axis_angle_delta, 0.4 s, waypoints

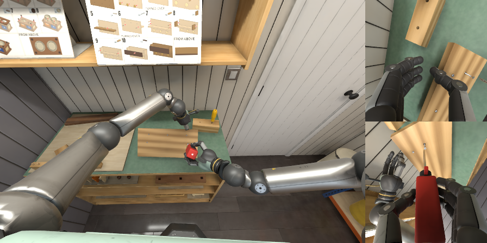R 478 -28 1065, 66 63 -42, -70 29 -65, 35, tips 0 -26 144, 23 29 147, 0 27 147, -23 25 146. L 696 1 1019, 37 -19 -91, -91 -25 -32, 14, tips 0 17 145, 23 -15 146, 0 -15 146, -23 -15 146. Base. Head 2 47. Camera 136 2 1643, 68 3 -73, 4 -100 0

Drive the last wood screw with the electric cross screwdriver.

right position: 0.0 0.2 0.0; rotation: -0.84 0.53 -0.06 0.1; gripper: 2.0; thumb: 0.0 3.9 -2.1; index: 0.0 -2.4 -0.8; middle: 0.0 -2.5 -0.9; ring: 0.0 -2.4 -0.8
left position: 0.1 0.1 0.0; rotation: 0.15 0.26 0.95 0.2; gripper: 1.4; thumb: 0.0 0.0 -0.1; index: 0.0 0.0 0.0; middle: 0.0 0.0 0.0; ring: 0.0 0.0 0.0
base: 0.0 0.0 0.0
head: -0.1 0.0
